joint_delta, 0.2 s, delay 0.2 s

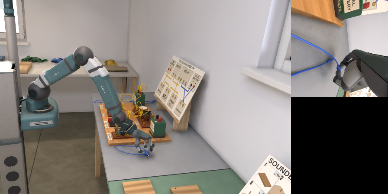R joints 37 44 108 -24 -51, 549 -388 33, 3 -61 -79, 100 2 3, 1, tips 18 36 106, 18 60 107, 6 45 63. Torso joints 649. Base. Camera 38 -1443 755, 39 86 -33, 92 -39 7

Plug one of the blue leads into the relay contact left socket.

R499481504516500499t501506497i501494497m500500500 B500500500
